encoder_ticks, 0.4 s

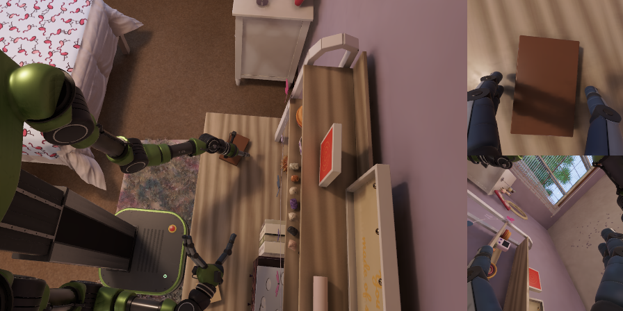R joints 2 -6 111 69 -71 -121, 459 -3 455, -7 98 20, -77 -18 62, 126, tips 0 -90 136, 12 89 138, -12 88 137. L joints 31 4 59 -138 26 -92, 487 469 23, 15 40 -91, 94 -34 0, 126, tips 0 74 146, 12 -74 147, -12 -74 146. Torso joints 795. Camera 540 -133 1539, -3 35 -94, 100 9 0
2074,1980,3308,2833,1240,677,126,0,-90,136,12,89,138,-12,88,137,2399,2099,2723,476,2347,1000,126,0,74,146,12,-74,147,-12,-74,146,795

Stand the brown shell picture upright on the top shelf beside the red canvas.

2074,1979,3308,2833,1240,677,126,0,-90,136,12,89,138,-12,88,137,2400,2105,2709,487,2341,987,122,0,70,146,12,-69,147,-12,-69,147,795
